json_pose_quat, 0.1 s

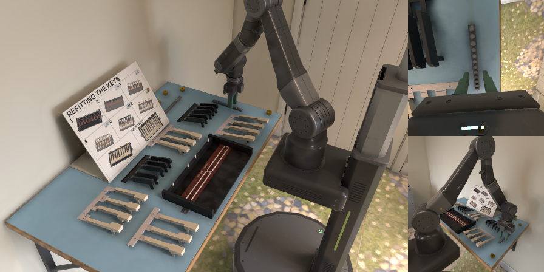R 455 -247 25, -1 0 -100, -6 -100 0, 32. Base. Camera -75 1109 1004, 35 -70 -63, -89 -45 1
{"arm": {"position": [0.455, -0.247, 0.025], "rotation": [0.002, -0.999, 0.032, 0.003], "gripper": 0.032}, "base": [0.000, 0.000, 0.000]}

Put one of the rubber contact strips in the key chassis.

{"arm": {"position": [0.454, -0.247, 0.017], "rotation": [0.001, -0.999, 0.032, 0.002]}}
